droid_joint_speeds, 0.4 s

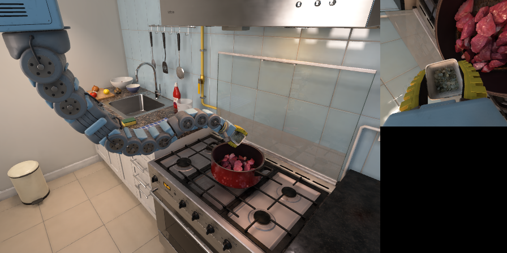R joints 17 11 -4 21 -13 -22 -81, 834 -201 1042, 71 -29 -65, -58 28 -76, 60. Torso joints 432. Base. Camera 16 -794 1621, 56 69 -45, 77 -64 -3

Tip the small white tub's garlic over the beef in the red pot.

[0.22, -0.01, -0.17, -0.04, -0.22, 0.12, 1.01, 0.39, 0.000, 0.000, 0.000, 0.000]
